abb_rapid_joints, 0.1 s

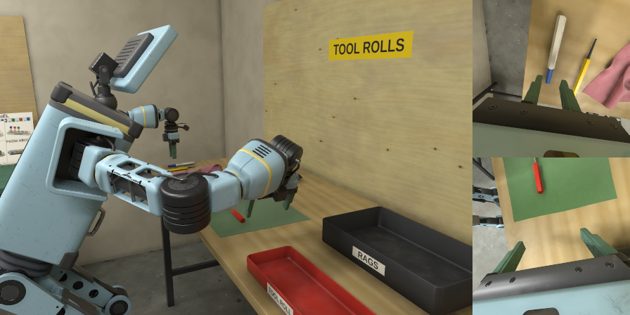R joints 102 66 -63 95 108 -86 -62, 516 -340 103, 2 47 -88, 100 -1 1, 110. L joints 111 78 -79 77 88 -91 -1, 474 612 62, -1 0 -100, 2 -100 0, 35. Torso joints 347. Base. Camera 50 -1236 501, 37 90 -24, 92 -39 -2
T_ROB_R: MoveAbsJ [102.1,66.4,-63.4,95.1,107.9,-85.7,-62.4], vmax, fine, tool0;
T_ROB_R: g_MoveTo 110.0;
T_ROB_L: MoveAbsJ [111.0,78.4,-78.7,76.7,87.7,-91.3,-1.0], vmax, fine, tool0;
T_ROB_L: g_MoveTo 34.9;
Set_torso [346.8];
Set_base [0.0,0.0,0.0];

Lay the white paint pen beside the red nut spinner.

T_ROB_L: MoveAbsJ [110.6,78.3,-78.8,76.5,87.8,-90.7,-1.1], vmax, fine, tool0;
T_ROB_L: g_MoveTo 31.9;
Set_base [-0.2,-0.2,0.0];
